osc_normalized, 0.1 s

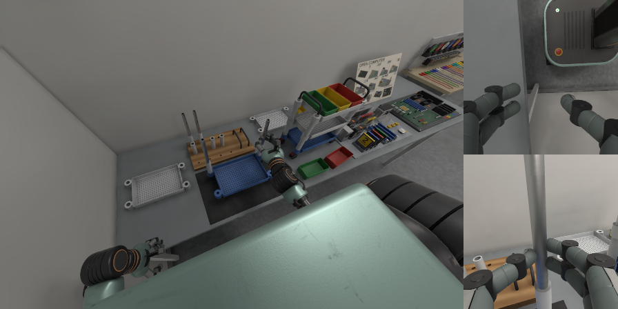R 490 -339 224, 96 -24 -17, -24 -97 -1, 8, tips 0 -13 144, 12 13 147, -12 12 146. L 236 218 63, 4 -16 -99, -99 10 -5, 46, tips 0 32 146, 12 -31 147, -12 -31 147. Base. Head -22 55. Camera 117 -27 755, 53 -21 -82, -37 -93 0

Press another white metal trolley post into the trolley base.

[0.000, 0.002, -0.013, 0.000, 0.000, 0.000, 1.00, 0.000, 0.000, 0.000, 0.000, 0.000, 0.000, 0.000, 0.000, 0.000, -0.003, 0.002, 0.001, 0.000, 0.000, 0.000, 0.28, 0.000, 0.000, 0.000, 0.000, 0.000, 0.000, 0.000, 0.000, 0.000, 0.000, 0.000, 0.000, 0.000, 0.000]
